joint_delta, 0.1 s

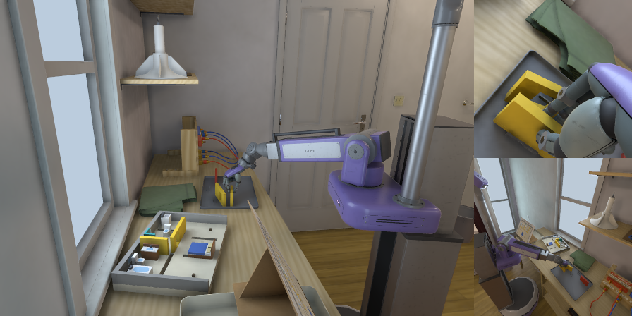R joints 38 77 47 33 -54 -60, 564 -284 871, 0 0 -100, 99 14 0, 10, tips 15 35 122, 23 61 123, 6 59 123, -9 30 73, -18 31 64. Torso joints 692. Base. Camera 424 1068 1471, 8 -95 -30, -100 -9 1

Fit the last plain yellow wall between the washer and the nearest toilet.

R500506499497495505490t500505499i500499500m500496498r500500498l501500500 B500500500
